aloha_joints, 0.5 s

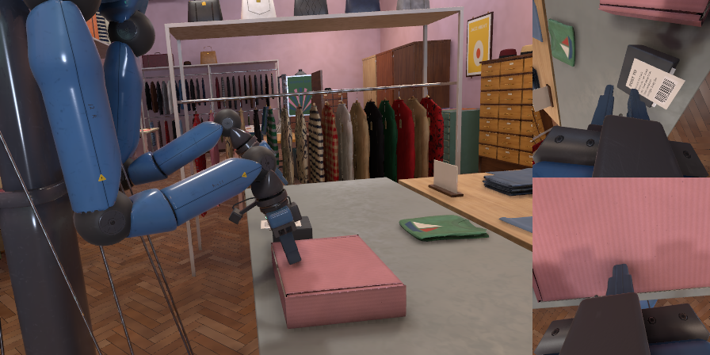R joints -30 -4 108 -7 -90 25, 428 -47 83, 28 1 -96, 7 -100 1, 0. L joints 1 -18 135 1 -82 -91, 431 219 192, 58 0 -81, -81 0 -58, 24. Torso joints 753. Base. Camera 325 -892 430, 6 98 -19, 99 -8 -7
[0.020, -0.314, 2.361, 0.016, -1.430, -1.593, 0.26, -0.526, -0.063, 1.890, -0.130, -1.577, 0.442, 0.00, 0.753, 0.000, 0.000, 0.000]

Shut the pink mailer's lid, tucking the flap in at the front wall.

[0.021, -0.312, 2.360, 0.016, -1.431, -1.593, 0.26, -0.526, -0.064, 1.877, -0.130, -1.563, 0.444, 0.00, 0.753, 0.000, 0.000, 0.000]
